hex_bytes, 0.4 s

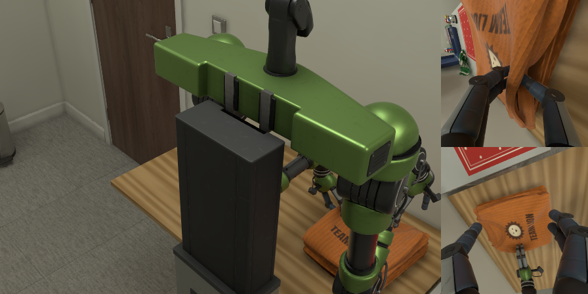R 541 1041 1143, 0 100 0, -87 0 -50, 110, tips 0 -64 145, 12 63 147, -12 63 147. L 412 1228 1354, 48 67 -56, -43 74 52, 3, tips 0 12 146, 12 -8 148, -12 -9 148. Base. Camera 2109, 0 58 82, 100 0 0

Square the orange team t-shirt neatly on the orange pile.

8008008008008008002178008008008008008008008008007FC8188298517FD800FFF800800800800800800800800800800800800
